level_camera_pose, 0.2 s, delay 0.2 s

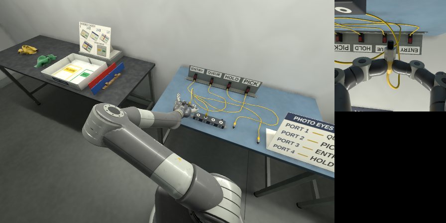R 154 714 655, 48 38 79, -85 -1 52, 5, tips 0 -16 157, 30 100 175, 0 12 160, -30 96 176. Base. Camera 834, 0 77 64, 100 0 0
R538679414548538579415499552005t500500500i500500500m500500500r500500500 B500500500

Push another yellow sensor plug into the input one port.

R552682408555508583416499555000t500512493m500480487r500501500
